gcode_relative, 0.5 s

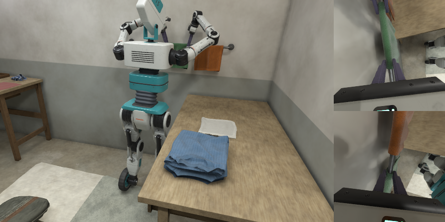R 529 -170 1276, 23 28 -93, -96 -9 -26, 24. L 509 28 1276, 27 -24 -93, -96 -10 -26, 24. Base. Camera -1382 -622 1432, 88 29 -38, 33 -94 3

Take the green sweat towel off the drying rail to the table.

T1 G91 G1 X-1.1 Y-0.5 Z8.0 A-0.1 B0.1 C-0.2 S20.0
T2 G91 G1 X-2.0 Y-0.1 Z8.3 A0.0 B0.0 C0.0 S20.1
